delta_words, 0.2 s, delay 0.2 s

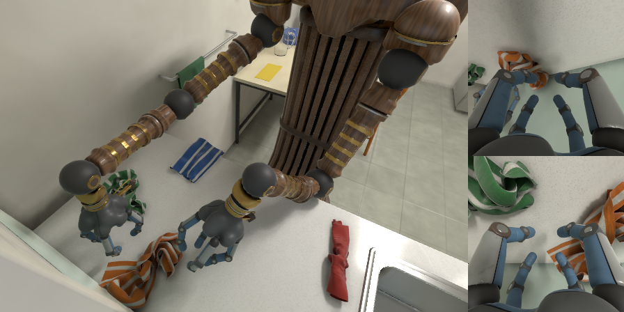R -365 726 310, -3 100 -6, 27 -5 -96, 68, tips 0 -43 179, 44 0 178, 0 44 179, -44 0 179. L -102 662 232, -57 74 -34, 81 47 -34, 56, tips 0 38 179, 38 0 178, 0 -37 179, -37 0 179. Camera 1701, 0 75 67, 100 0 0

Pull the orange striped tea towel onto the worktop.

R right 1 down 5 near 16 tipnear 4 tipleft 2 close 26t500515500i487500500m500486500r515500500 L right 0 close 1t500500500i500500500m500500500r500500500
